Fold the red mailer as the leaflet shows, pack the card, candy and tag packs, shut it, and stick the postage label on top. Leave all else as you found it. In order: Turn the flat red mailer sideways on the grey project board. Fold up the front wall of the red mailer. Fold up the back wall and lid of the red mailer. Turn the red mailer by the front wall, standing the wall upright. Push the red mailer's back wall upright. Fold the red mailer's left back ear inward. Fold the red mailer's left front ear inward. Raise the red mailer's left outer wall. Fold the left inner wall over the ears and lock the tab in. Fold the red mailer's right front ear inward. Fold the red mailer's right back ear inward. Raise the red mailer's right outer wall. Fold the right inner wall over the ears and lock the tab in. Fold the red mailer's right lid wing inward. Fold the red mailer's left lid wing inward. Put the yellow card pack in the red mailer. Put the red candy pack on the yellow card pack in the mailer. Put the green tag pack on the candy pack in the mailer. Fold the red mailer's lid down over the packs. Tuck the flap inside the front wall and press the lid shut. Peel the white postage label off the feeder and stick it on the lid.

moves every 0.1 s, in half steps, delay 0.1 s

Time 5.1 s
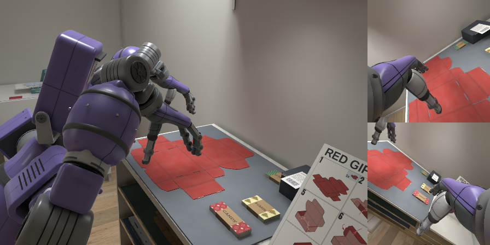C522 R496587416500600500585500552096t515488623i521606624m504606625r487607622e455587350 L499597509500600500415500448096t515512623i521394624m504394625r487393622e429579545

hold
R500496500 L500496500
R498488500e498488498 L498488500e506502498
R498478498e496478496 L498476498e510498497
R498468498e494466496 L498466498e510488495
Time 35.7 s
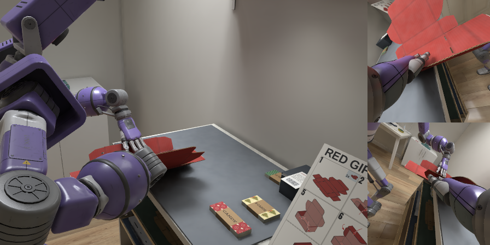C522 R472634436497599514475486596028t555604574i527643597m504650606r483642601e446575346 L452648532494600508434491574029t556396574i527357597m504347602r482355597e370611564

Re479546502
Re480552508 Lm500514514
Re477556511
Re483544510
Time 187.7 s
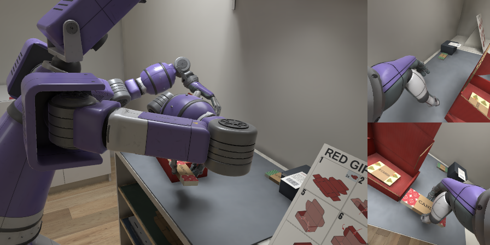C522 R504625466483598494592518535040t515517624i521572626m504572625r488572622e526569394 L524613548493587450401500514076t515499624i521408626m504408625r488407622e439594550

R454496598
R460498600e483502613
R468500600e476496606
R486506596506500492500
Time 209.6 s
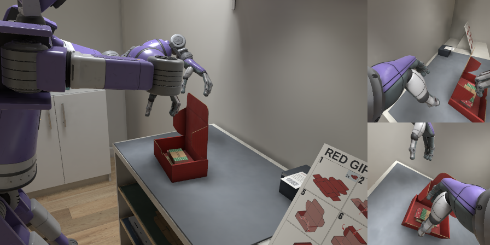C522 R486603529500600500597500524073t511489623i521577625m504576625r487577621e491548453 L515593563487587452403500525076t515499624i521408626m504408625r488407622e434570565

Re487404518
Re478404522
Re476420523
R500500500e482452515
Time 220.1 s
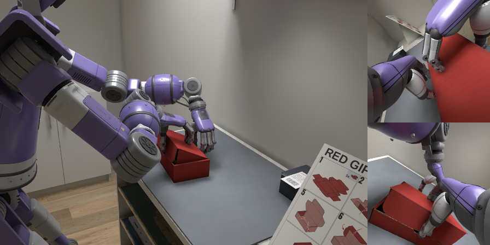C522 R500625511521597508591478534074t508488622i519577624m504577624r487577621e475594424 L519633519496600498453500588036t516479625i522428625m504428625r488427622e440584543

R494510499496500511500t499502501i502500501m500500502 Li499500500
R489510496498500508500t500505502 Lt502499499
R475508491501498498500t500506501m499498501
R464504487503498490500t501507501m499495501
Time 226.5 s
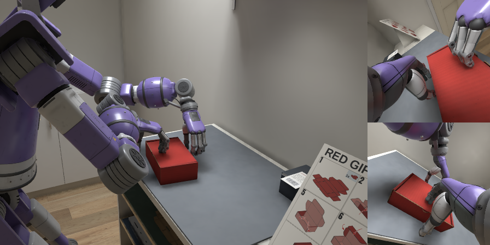C522 R479628504516598506593483532066t508489622i522571625m509568630r487577622e468600421 L511633515495600498456500590036t515479624i521427625m504428625r488427622e433591545

R505470496498498503500t507516502 L497456505
R532456484503498495500t505516501m496501496r500494500e525476480 L481450521501498498500t500495500i500504500m500505500r500506500
R555464467505496487500t502513500 L461462540t500496500i500504500m500504500r500504500
R574478454507496483500t501513500r500499500 L448476556501498498500t500497500i500504500m500503500
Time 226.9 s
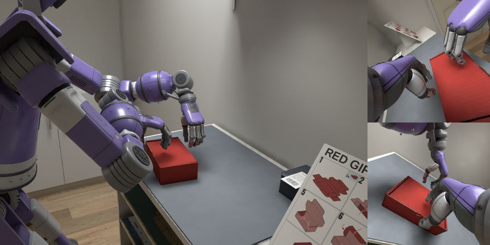C522 R485622500520598507592479533047t515507624i521569625m504569625r487570622e472597417 L507624519497600498455500589025t515473624i521432625m504434625r488434622e430591551

R584486449509496480500t500514500 L439484567501496498500i500501500m500501500
R588490446510494478500t500509500e508458408 L436490569501496498500t501489497i500505499m500503499
R587492448510494478500t500509499i499495499m500497499e504454412 L435490571501496498500t500498500i500501500m500501500
R587496448509496480500t500502500i499500500m499500500 L437490568501496498500t500493498i500504499m500502499
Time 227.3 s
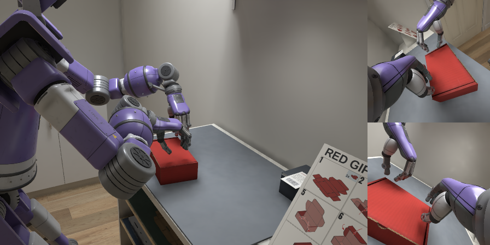C522 R503619489534593515586463535032t515521624i521568625m504569625r487570622e474588398 L494621533499600499453500588014t516466623i521437625m504436625r488435622e416593561

R587500448508496482500t500503500i500499500m500499500 L440490565501498498500t499505502i500499501m500499501
R586506450507496483500t501513498i500495499m500497500 L462496538t499505501
R591508448507496483500t500501500i500502500m500501500 L485498514502500501500
R589512449508496486500t499498501e492470461 L500502500t500502500
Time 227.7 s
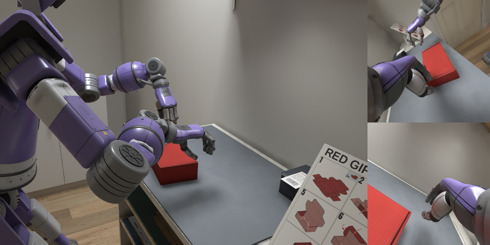C522 R523619479545587520580451535022t516529623i521565625m504567625r487570622e471581385 L486620542500600500452500588020t515470624i521436626m504436626r488435622e407593567

R589514449507496488500t499495501e494474469
R585516451505496487500e494484478
R588516451505498487500
R589516449505498487500
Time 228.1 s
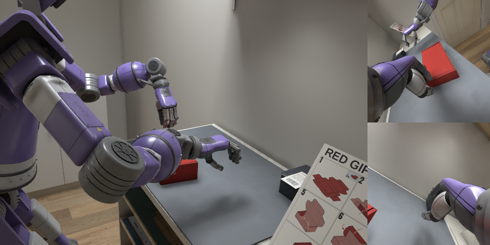C522 R542622468552582525574442535030t515524624i521569625m504569625r487570622e470577380 L486620542500600500452500588020t515471624i521436626m504435626r488435622e408593567

R589516449507496488500
R590516450508496486500
R584514453505498487500
R567512462504498489500e496530523
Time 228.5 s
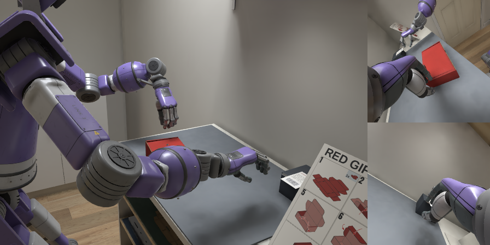C522 R559625459558576530568435534030t515524624i521569625m504569625r487570622e469579381 L486620542500600500452500588020t515471624i521436626m504435626r488435622e408593567

R553508470503498490500
R546508475504498493500
R540508479503500495500e490538534
R523508483e493524524
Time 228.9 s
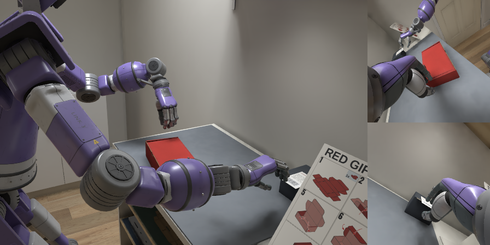C522 R570627453561572533564430533030t515524624i521569625m504569625r487570622e468587387 L486620542500600500452500588020t515471624i521436626m504435626r488435622e408593567

R508502493e497510510
Re499502502
hold
R503498502
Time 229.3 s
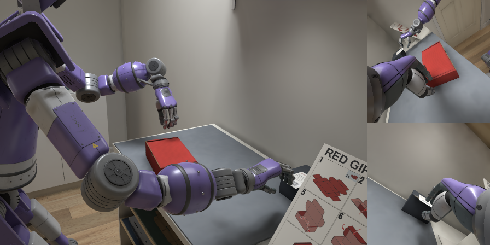C522 R572628451562571533563430533030t515524624i521569625m504569625r487570622e467590390 L486620542500600500452500588020t515471624i521436626m504435626r488435622e408593567

R517500510
R533502519e523504541
R542506524e541484541
R545506523e549468539
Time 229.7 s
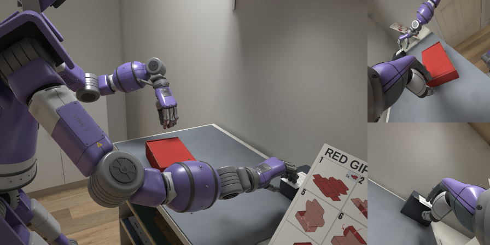C522 R577628454562571533563430533030t515524624i521569625m504569625r487570622e469591394 L486620542500600500452500588020t515471624i521436626m504435626r488435622e408593567

R530502512e534476526 L500500500
Re514490512
R500502500500500500500
hold
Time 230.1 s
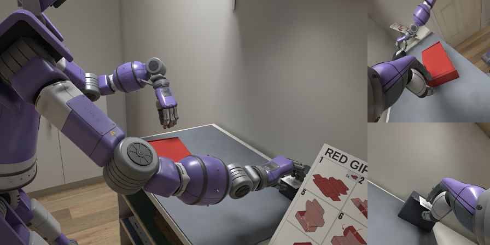C522 R582628456562571533563430533030t515524624i521569625m504569625r487570622e476586399 L486620542500600500452500588020t515471624i521436626m504435626r488435622e408593567

hold
Rt500502500i500498500m500498500r500497500
Rt500505500i500496500m500496500r500494500
Ri500496500m500496500
Rt500504500i500496500m500496500r500494500
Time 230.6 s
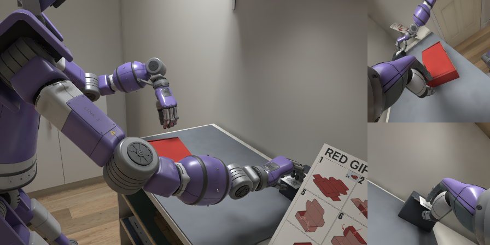C522 R582628456563571533563429533026t515526624i521567625m504567625r487567622e476586399 L486620542500600500452500588020t515471624i521436626m504435626r488435622e408593567

Rt500504500i500496500m500496500r500494500
Ri500496500m500496500r500494500
Rt500504500i500495500m500495500r500494500
Rt500504500i500495500m500495500r500494500
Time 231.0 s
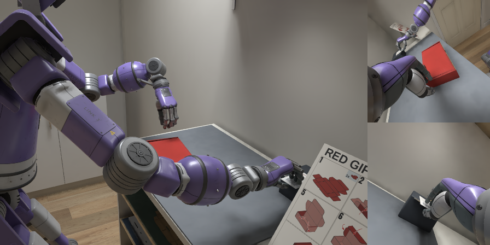C522 R582628456563571533563429533016t515532624i521562625m504562625r487559622e476586399 L486620542500600500452500588020t515471624i521436626m504435626r488435622e408593567

Rt500504500i500495500m500495500r500494500
Rt500504500i500495500m501500500
Rt500505500i500495500m500501500r500499499
Rt500502500i500499500m500499500r501497499
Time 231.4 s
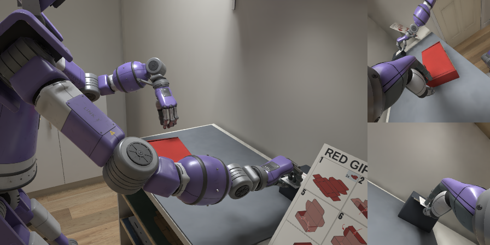C522 R582628456563571533563429533008t515534625i521556626m504558625r487554623e476586399 L486620542500600500452500588020t515471624i521436626m504435626r488435622e408593567

Rt500506497i500497498m500497499
Rt501508497i500496498r500498499
Rm500498499r500498499
hold
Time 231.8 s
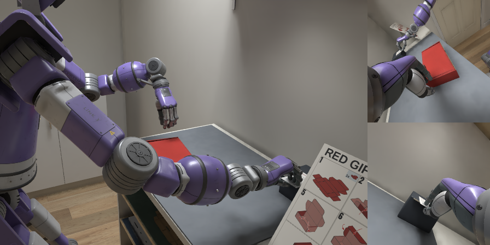C522 R582628456563571533562429533005t515536624i521555625m504557625r488553622e476586399 L486620542500600500452500588020t515471624i521436626m504435626r488435622e408593567

hold
Ri500496499
Rt500507498i500495498m500498499
Rt500508498m500497499
Rt501509497i499494498r501497499
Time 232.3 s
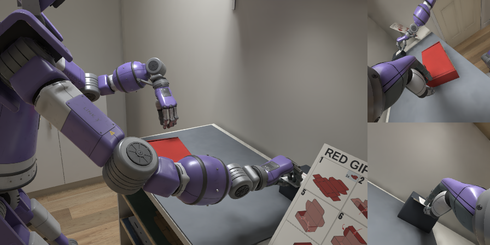C522 R582628456563570533562429533003t515537624i521555625m504557625r487553622e476586399 L486620542500600500452500588020t515471624i521436626m504435626r488435622e408593567

hold
Rm500497499
R500506500
Ri500493497
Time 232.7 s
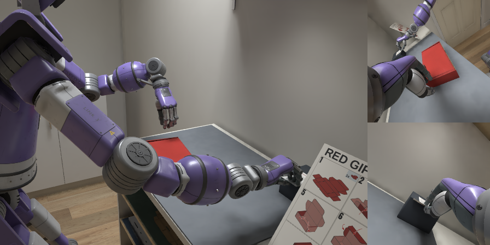C522 R582627456563570533562429533001t515540623i521555625m504556625r488553622e476586399 L486620542500600500452500588020t515471624i521436626m504435626r488435622e408593567

Rt501506498
Rm501497499e505494498
Re512484495
Re515478494
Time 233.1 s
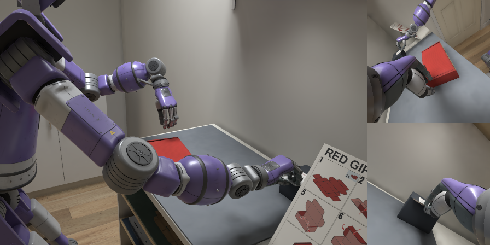C522 R582627456563570533562429533001t516539623i521554625m504556625r488553622e476585399 L486620542500600500452500588020t515471624i521436626m504435626r488435622e408593567

Re514478496
Re515476497
Re514478499
hold
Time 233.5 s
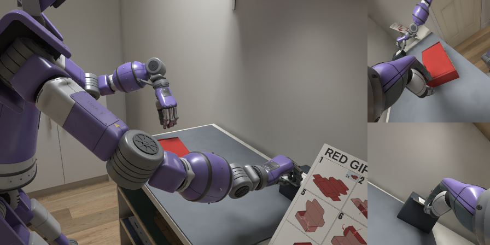C522 R582627456563570533562429533001t516539623i521554625m505556625r488553622e479580398 L486620542500600500452500588020t515471624i521436626m504435626r488435622e408593567

hold
R500488500
R502470501
R503452502r500497498
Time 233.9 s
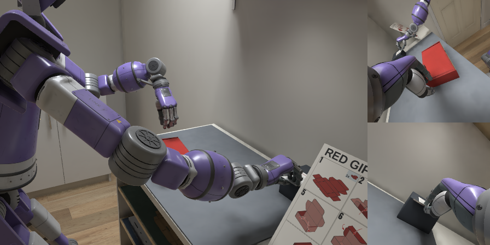C522 R582626456563571533562429533000t516540623i521554625m505555625r488553622e480579397 L486620542500600500452500588020t515471624i521436626m504435626r488435622e408593567

R502444501r500499500
R499438502t500504499i499496499
R491440508r500501500
R465446522501504498500r500499500
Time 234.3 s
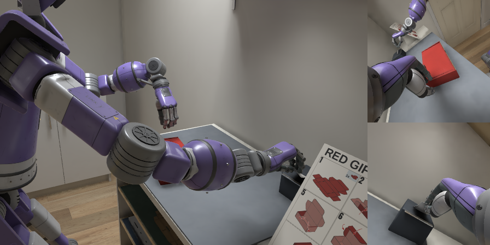C522 R583615456563571533563429533000t516541622i521552624m505554624r488550621e480574392 L486620542500600500452500588020t515471624i521436626m504435626r488435622e408593567

R435458534500508500500t501505499i500495498m500498499e502450464
R415476541499508502500r499500500e498464471
R406490544499506502500r500499500e495484481
R406500548500504500500m500497499e493502492
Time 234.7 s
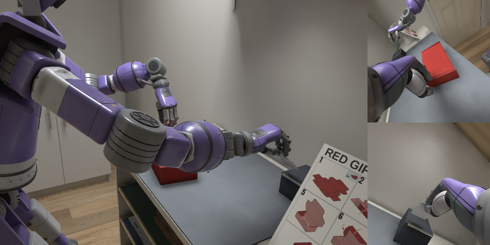C522 R571606463564571530564429530000t515541623i521552625m505554624r488550621e481564385 L486620542500600500452500588020t515471624i521436626m504435626r488435622e408593567

R405506550502504501500e496512502
R406506553502504501500t501506498
R404508552
R405506550500502500500
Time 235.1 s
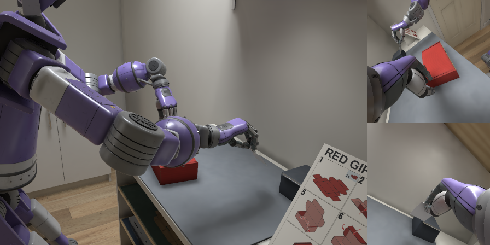C522 R550606473565571528565429528000t515541623i521552625m505553624r488549621e480566385 L486620542500600500452500588020t515471624i521436626m504435626r488435622e408593567

R407508551500504500500e506530531
R407508551e507534541
R407506551500504500500e504538546
R405506550e500544553
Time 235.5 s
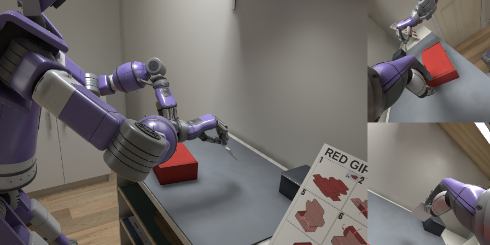C522 R530608484566571526566429526000t515541623i521552625m504553624r488549621e480573391 L486620542500600500452500588020t515471624i521436626m504435626r488435622e408593567

R405506550500504500500e499548559
R405510550e495552566
R406508553500502500500e488554574
R405506550500504500500e483554580
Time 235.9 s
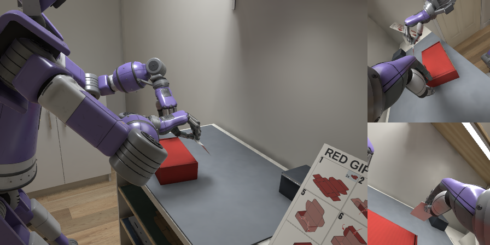C522 R510609494566571525566429524000t515541623i521552625m504553624r488549621e480583403 L486620542500600500452500588020t515471624i521436626m504435626r488435622e408593567

R413506545e477548577
R447504530
R480502512
hold
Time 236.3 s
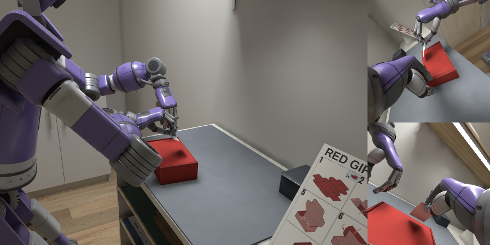C522 R493610503567571524567429523000t515541623i521552625m504553624r488549621e476592417 L486620542500600500452500588020t515471624i521436626m504435626r488435622e408593567

hold
R500516500 L507496479501502498500
R497532501500502500500 L515494458502506497500
R490540497 L521492447502508497500
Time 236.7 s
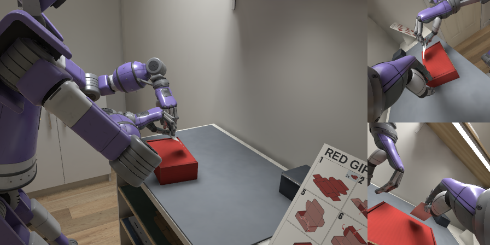C522 R492613503567571523567429523000t515541623i521552625m504553624r488549621e475594417 L487619540501600501453500588020t515471624i521436626m504435626r488435622e410593565

R485536494 L521490447501510498500
R481534494e489510499 L517490450504510498500
R479534493 L517492450504508498500
R481534494 L518492448502508497500
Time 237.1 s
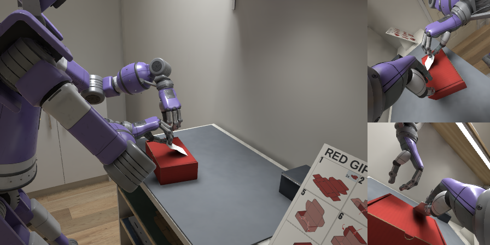C522 R490619502567571523567429523000t515541623i521552625m504553624r488549621e473596417 L491618530502600503458499591020t515471624i521436626m504435626r488435622e414593562

R487534495 L518492453502508497500
R492520498 L510494471
L503498490
hold
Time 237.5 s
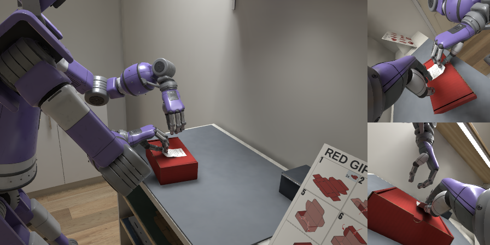C522 R486626501567571523567429523000t515541623i521553625m504553624r488549621e470599417 L494616521504600504463498593020t515471624i521436626m504435626r488435622e420593558

hold
L508506465
Rt500505498m500497498 L516512431
R501500498 L519518417
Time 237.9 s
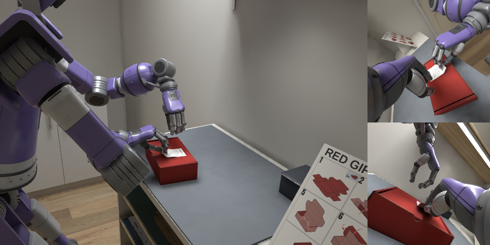C522 R486626501567571523567429523000t515541623i521553625m504553624r488549621e470599417 L494616519504600504463498593020t515471624i521436626m504435626r488435622e420594557

L518524427
L511536456
L504546484
L501544498
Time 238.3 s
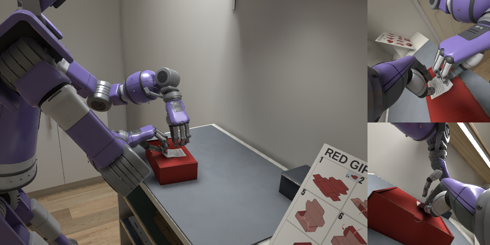C522 R486626501567571523567429523000t515541623i521552624m504553624r488549621e470599417 L498622504504600504463498593020t515471624i521436626m504435626r488435622e425596549

L500532500
L500516500
hold
L498512503
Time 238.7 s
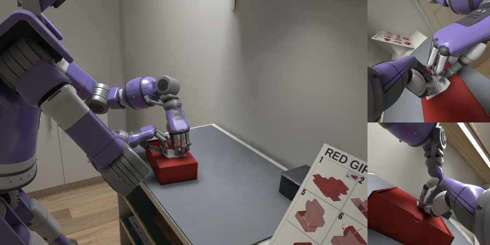C522 R487626501567571523567429523000t515541623i521552624m504553624r488549621e470598417 L498627503505600503463499593019t515471624i521437625m504435626r488435622e423598548

Li500497501
hold
Re488510493
Re470524483 L498510503i500496501
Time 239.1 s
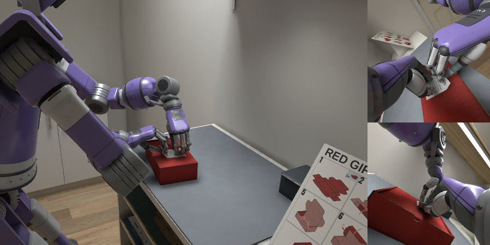C522 R487626501567571523567429523000t515541623i521552624m504553624r488549621e470599417 L498628503505600503463499593019t515471624i521438625m504435626r488435622e423598548

Re459530479
Re454530479
Li500495501
Re485508494
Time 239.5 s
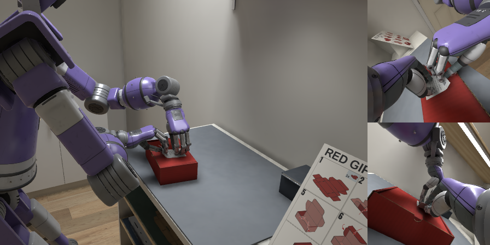C522 R487626501567571523567429523000t515541623i521552624m504553624r488549621e462604413 L498628503505600503463499593019t515471624i521437625m504435626r488435622e423598548

hold
Li500495502
hold
Rt501505499
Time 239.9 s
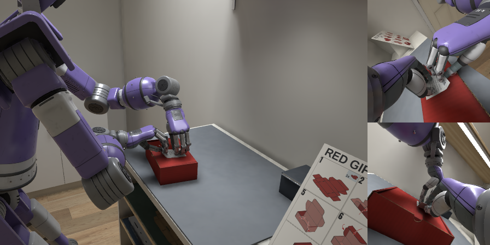C522 R487626501567571523567429523000t515541623i521552624m504553624r488549621e461605412 L498628503505600503463499593020t515471624i521437625m504435626r488435622e423598548

Rt500502499i500498499m500499499 Li500494502
Rt500500499i500501500m500501500
Rt500499499i500502500r500501500
Rt500499500i500503501m500503501r500502500 Li501493502
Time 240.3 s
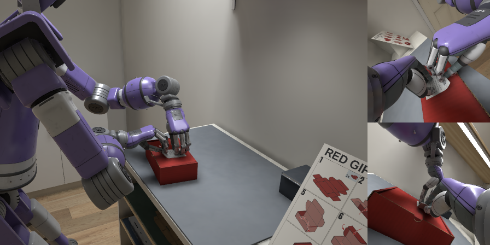C522 R487626501567571523567429523000t515539623i521552624m504553623r488549621e461605412 L498628503505600503463499593019t515471624i521437625m504435626r488435622e423598548

Rt500499500i500503500m500503500r500503500
Rt500498500i500504500m500504500r500505500
Rt500492500i500509500m500508501r500511500 Li500493501
Rt500490500i500509501m500508501r500509500
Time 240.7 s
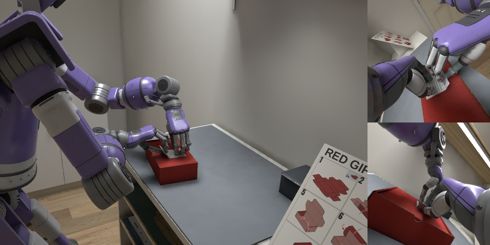C522 R487626501567571523567429523007t515535624i521557624m504557624r488553621e461605412 L498628503505600503463499593020t515471624i521437626m504435626r488435622e423598548

Rt500491500m500506501r500510500
Rt500494501 Li500493501
Ri500501500
Li500492502
